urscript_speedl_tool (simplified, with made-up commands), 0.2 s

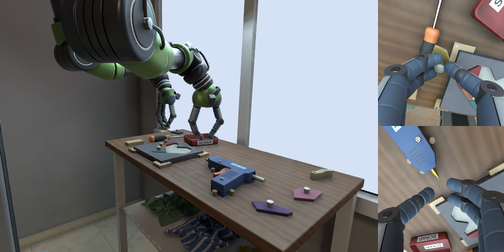R 53 158 680, -2 100 0, -98 -2 -20, 17, tips 0 -18 146, 12 16 147, -12 16 147. L -98 174 950, -2 100 2, 73 3 -68, 5, tips 0 13 145, 12 -7 146, -12 -12 147. Base. Camera 261, 0 19 98, 100 -1 0

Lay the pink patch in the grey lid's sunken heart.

right: speedl(in_tool([0.188, -0.175, -0.003, 0.03, -0.02, 1.33]), a=5)
right: rq_move(221)
right: set_thumb([0.000, 0.000, 0.000])
right: set_index([0.000, 0.000, 0.000])
right: set_middle([0.000, 0.000, 0.000])
left: speedl(in_tool([-0.071, 0.136, -0.001, 0.00, -0.06, -0.14]), a=5)
left: rq_move(249)
left: set_thumb([0.000, 0.000, 0.000])
left: set_index([0.000, 0.000, 0.000])
left: set_middle([0.000, 0.000, 0.000])
set_base([0.000, 0.000, 0.00])
